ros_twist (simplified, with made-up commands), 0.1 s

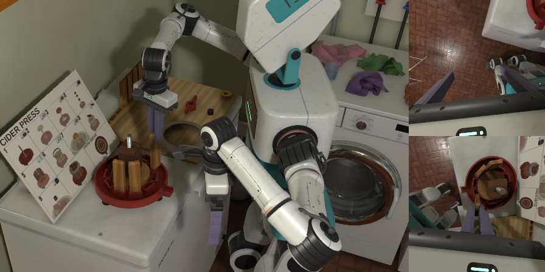R 414 -34 218, 0 0 -100, 76 -65 0, 11. L 270 340 259, 0 0 -100, 0 -100 0, 128. Base. Camera 377 1271 1243, -6 -78 -62, -100 5 5

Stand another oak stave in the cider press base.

right_twist: {linear: {x: 0.074, y: 0.147, z: -0.021}, angular: {x: 0.04, y: -0.01, z: -0.08}}
right_gripper: {position: 0.000}
left_twist: {linear: {x: 0.000, y: 0.000, z: 0.000}, angular: {x: 0.00, y: 0.00, z: 0.00}}
left_gripper: {position: 0.128}
cmd_vel: {linear: {x: 0.000, y: 0.000}, angular: {z: 0.00}}
